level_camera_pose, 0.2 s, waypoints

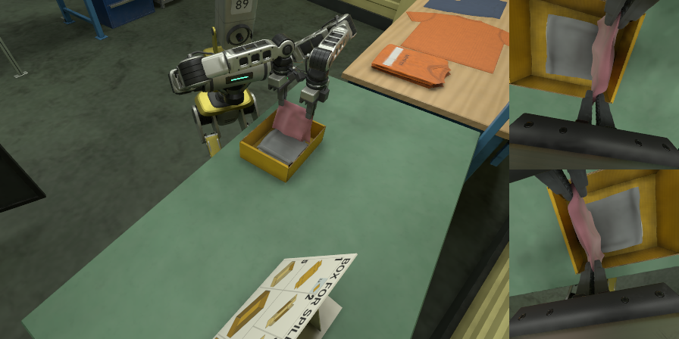R 115 647 891, 8 100 -4, -60 2 -80, 4. L 209 647 820, 1 100 2, 60 -2 80, 8. Base. Camera 1622, 1 76 65, 100 -2 0
R529662473508600496440502420004 L552662455501600502560498580008 B500500500

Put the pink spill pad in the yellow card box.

R526666470509600497440503420004 L550666452503600503560496580004
